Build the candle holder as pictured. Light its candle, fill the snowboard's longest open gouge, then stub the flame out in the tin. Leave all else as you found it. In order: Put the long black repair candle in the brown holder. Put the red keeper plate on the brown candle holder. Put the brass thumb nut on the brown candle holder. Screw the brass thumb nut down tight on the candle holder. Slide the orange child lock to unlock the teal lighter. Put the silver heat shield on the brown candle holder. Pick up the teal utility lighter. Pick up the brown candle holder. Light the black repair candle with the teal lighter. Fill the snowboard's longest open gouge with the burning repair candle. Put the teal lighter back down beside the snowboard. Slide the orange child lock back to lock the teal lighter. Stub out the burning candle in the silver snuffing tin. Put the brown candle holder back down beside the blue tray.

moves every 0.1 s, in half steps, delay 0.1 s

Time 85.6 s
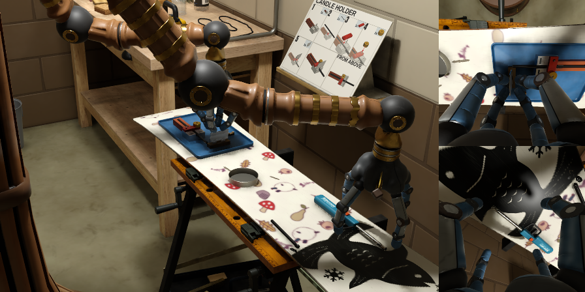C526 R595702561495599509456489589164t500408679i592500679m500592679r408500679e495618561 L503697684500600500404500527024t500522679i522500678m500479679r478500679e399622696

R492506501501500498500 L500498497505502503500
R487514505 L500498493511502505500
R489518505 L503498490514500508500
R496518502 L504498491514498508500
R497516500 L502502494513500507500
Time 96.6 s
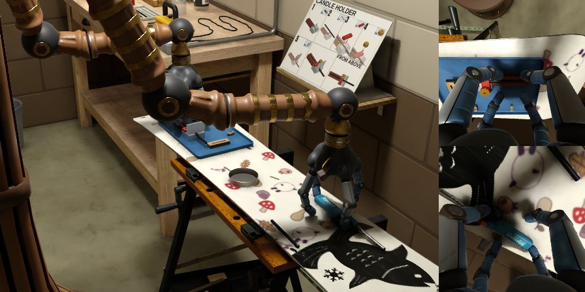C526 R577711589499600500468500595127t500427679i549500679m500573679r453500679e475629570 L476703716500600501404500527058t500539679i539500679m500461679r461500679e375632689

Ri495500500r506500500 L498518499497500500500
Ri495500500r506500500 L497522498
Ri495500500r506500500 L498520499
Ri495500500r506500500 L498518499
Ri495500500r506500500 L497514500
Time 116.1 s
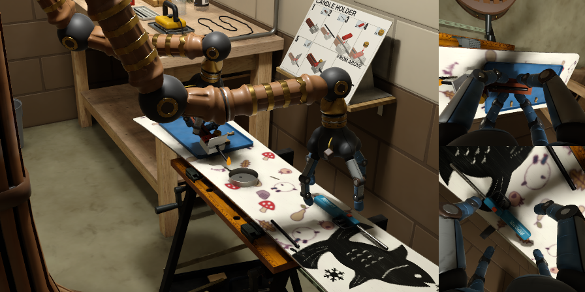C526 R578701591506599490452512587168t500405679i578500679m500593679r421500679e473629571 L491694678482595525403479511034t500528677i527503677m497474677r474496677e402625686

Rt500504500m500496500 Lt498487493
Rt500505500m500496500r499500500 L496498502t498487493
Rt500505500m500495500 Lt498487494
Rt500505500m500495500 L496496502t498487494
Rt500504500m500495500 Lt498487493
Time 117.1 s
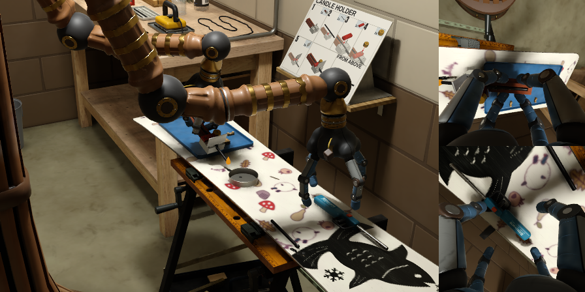C526 R578702591506599490452512587144t500418679i581500679m500582679r419500679e473629571 L491694678482595526403479511034t500528677i527503677m497474677r474496677e402624686

R498522499 Lt498487493
R499518502 L496498502t498487494
R497516500 Lt498487494
R497514500t500502500i498500500m500497500r502500500 L496496502t498487493
R497508500t500507500i492500500m500492500r508500500 Lt498487493
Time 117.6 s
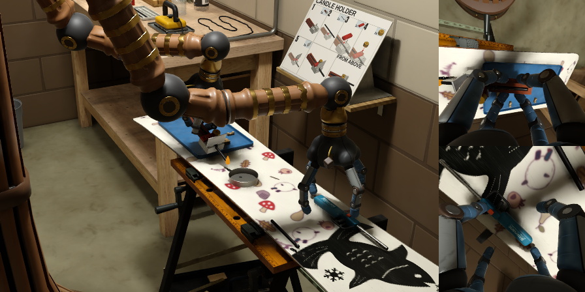C526 R578708591505599489452512587143t500419679i581500679m500582679r419500679e474629571 L490694679482595525403479511034t500528677i527503677m497474677r474496677e401625687

R497502500t500511500i489500500m500488500r511500500 Lt498487493
Rt500499500i499500500m500498500r502500500 L496498502t498487493
Rt500502500i495500500m500494500r505500500 Lt498487493
R498498499t500505500i492500499m500492499r508500499 L496496502t498487493
Rt500509500i489500499m500489499r510500499 L496496502t498487494
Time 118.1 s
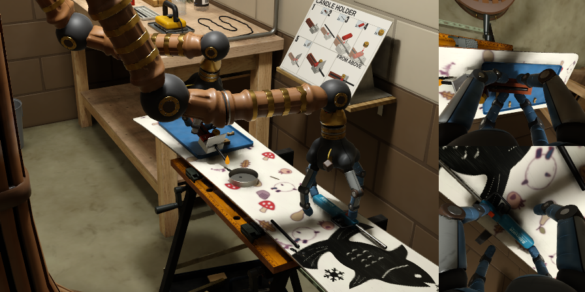C526 R578709591505599489452512587128t500425679i573500679m500573679r428500679e474629571 L490694679482595525403479511034t500528677i527503677m497474677r474496677e401625687

Rt500509500i490500499m500489499r510500499 Lt498487494
Rt500510499i490500499m500487499r510500499 L496498502t498487493
Rt500510499i491500499m500486499r509500499 Lt498487493
Rt500511499i491500499m500485499r509500499 L496496502t498487493
R497498500t500509499i497500500m500489499r503500500 Lt498487493
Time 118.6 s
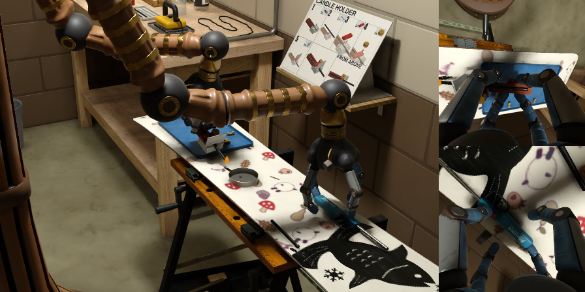C526 R578709591506599489452513587115t500431679i557500678m500567679r443500677e474629571 L490694680482595525403479511034t500528677i527503677m497474677r474496677e401625687

Rt500506499i501500500m500493499r499500500 Lt498487493
R497496500t500501500m500497500 L496498502t498487493
R497494500t500499500m500500499 Lt498487494
R497494500t500498500i503500500m500501500r497500500 Lt498487494
R497490500t500498500i503500500m500502500r497500500 L497496500t498487493
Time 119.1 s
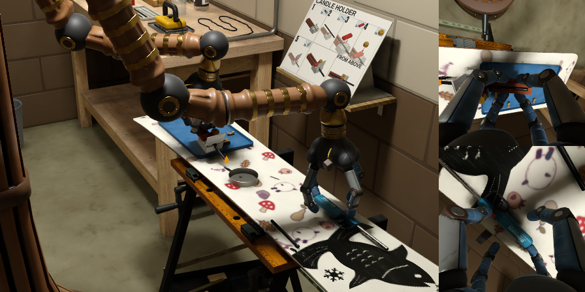C526 R578708591506599489452513587117t500431679i557500677m500567679r443500677e474629571 L490694680482595525403479511034t500528677i527503677m497474677r474496677e400625687

R497478500t500497500i504500500m500503500r496500500 L496496502t498487493
R497468500t500494500i508500500m500506500r492500500 Lt498487493
R497466500t500491500i517500501m500510500r483500501 L496496502t498487493
R496470499t500494500m500507500 Lt498487493
R498482499t500498500i511500501r489500501 Lt498487494
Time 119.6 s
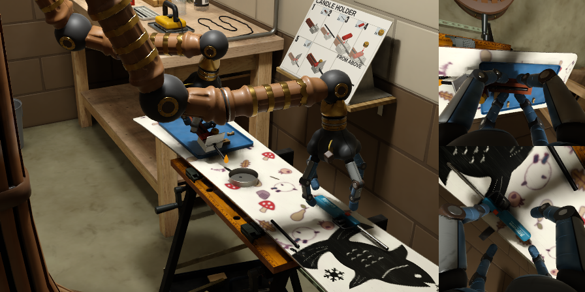C526 R578702591506599489452512587133t500423679i570500678m500575679r431500678e473629571 L489694681482595525403479511034t500528677i527503677m497474677r474496677e400625687

Rt500501500 L497498500t498487494
R497498500 Lt498487493
Lt498487493
R497494500 Lt498487493
R497480500 L494496501t498487493
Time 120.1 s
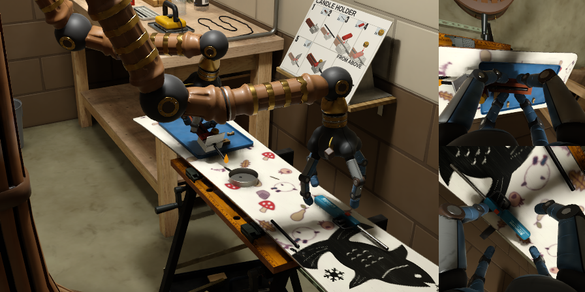C526 R578701591505599489452512587135t500422679i577500679m500577679r424500679e473629571 L489694681482595526403479511034t500528677i527503677m497474677r474496677e400625687

R497462498 L493496503t498487493
R495446489 L493498503t498487494
R492440477 Lt498487494
R489444457 L496496502t498487494
R486452443 L496496502t498487493
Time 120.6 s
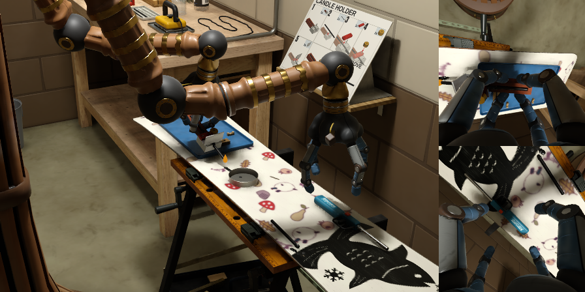C526 R577689587506599489452512587135t500422679i577500679m500577679r424500679e472630570 L489694681482595525403479511034t500528677i527503677m497474677r474496677e399625687

R485456438 Lt498487493
R488460442 Lt498487493
R489470453 L496498502t498487493
R492480470 Lt498487493
R495488487 L496496502t498487493
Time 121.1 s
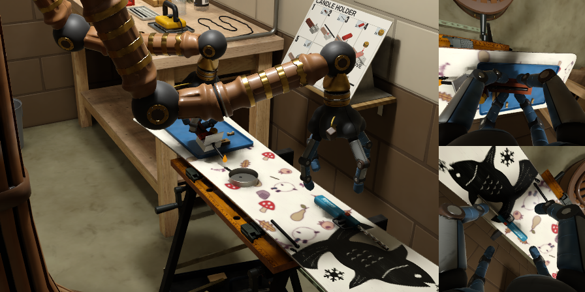C526 R575679573506599490452512587135t500422679i577500679m500577679r424500679e469631566 L488694682482595525403479511034t500528677i527503677m497474677r474496677e399625687

L496496502t498487494
L496498502t498487494
L496498502t498487493
L496496502t498487493
L496496502t498487493
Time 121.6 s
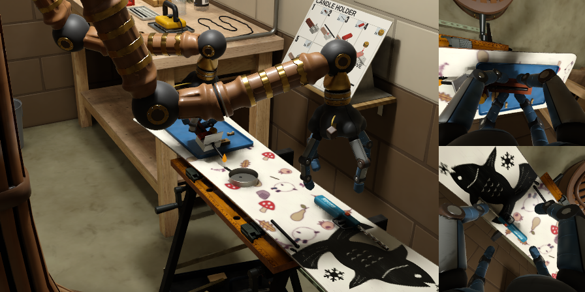C526 R575679572505599489452512587135t500422679i577500679m500577679r424500679e469631565 L488694682482595525403479511034t500528677i527503677m497474677r474496677e398626687

L496498502t498487493
L495498504t498487493
Lt498487494
Lt498487494
Lt498487494
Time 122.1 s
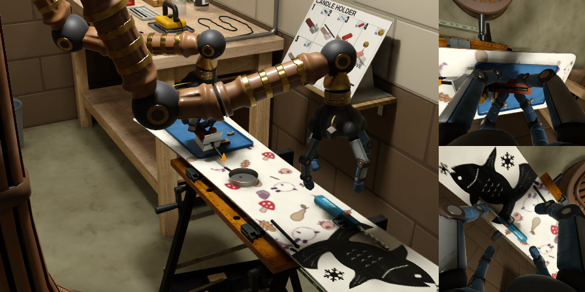C526 R575679572505599489452512587135t500422679i577500679m500577679r424500679e470631565 L488694683482595525403479511034t500528677i527503677m497474677r474496677e398626687

Lt498487493
Lt498487493
Lt498487493
Lt498487493
Lt498487493
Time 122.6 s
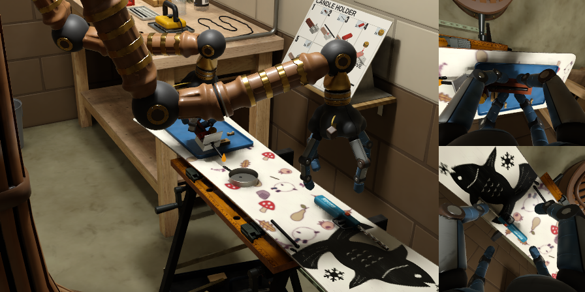C526 R575679572505599489452512587135t500422679i577500679m500577679r424500679e470631565 L488694683482595525403479511034t500528677i527503677m497474677r474496677e398626687

Lt498487493
Lt498487494
Lt498487494
Lt498487493
L498496499t498487493
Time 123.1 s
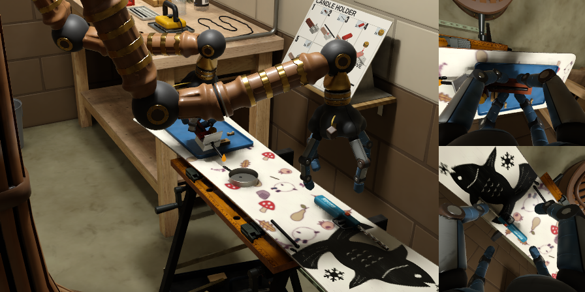C526 R575679572505599489452512587135t500422679i577500679m500577679r424500679e470631565 L488694683482595525403479511034t500528677i527503677m497474677r474496677e398626687

L507494487t498487493
L516490474t498487493
L526486457t498487493
L535484444t498487494
L539484439t498487494
